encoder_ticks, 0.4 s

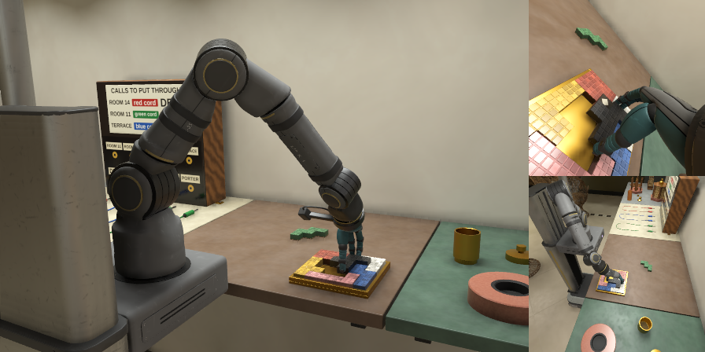R joints 83 31 28 116 48 25 -104, 358 -292 894, 1 1 -100, 100 1 1, 74, tips 13 -3 105, 20 83 106, 5 83 105. Torso joints 577. Base. Camera -599 -620 1302, 85 48 -21, 48 -88 -3
2994,2404,2366,3366,2594,2337,870,74,13,-3,105,20,83,106,5,83,105,577,0,0,2048

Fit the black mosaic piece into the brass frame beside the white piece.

2994,2403,2365,3366,2594,2338,870,78,13,-6,105,20,86,106,5,85,105,577,0,0,2048
